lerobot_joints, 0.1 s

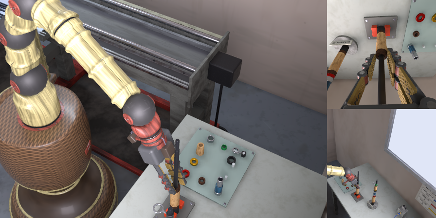R joints 30 7 22 88 6 40 -13, 621 -317 168, 37 -14 -92, 34 94 -1, 28. Torso joints 17. Camera 707 -913 1166, -13 65 -75, 98 20 0
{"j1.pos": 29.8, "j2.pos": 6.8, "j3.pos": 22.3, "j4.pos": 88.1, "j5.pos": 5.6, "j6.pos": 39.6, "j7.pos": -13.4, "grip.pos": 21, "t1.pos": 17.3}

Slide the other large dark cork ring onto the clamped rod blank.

{"j1.pos": 29.8, "j2.pos": 6.9, "j3.pos": 22.4, "j4.pos": 88.1, "j5.pos": 5.6, "j6.pos": 39.5, "j7.pos": -13.5, "grip.pos": 31, "t1.pos": 17.3}
